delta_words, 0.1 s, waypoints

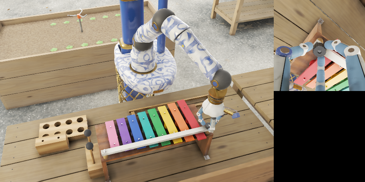R 287 821 682, 0 100 0, -92 0 -39, 31, tips 0 -24 146, 22 9 147, -17 15 146. Base. Camera 1040, -2 67 74, 100 3 0

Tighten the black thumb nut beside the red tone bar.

R right 0 open 11t500495500i504505500m492501500 B500500500
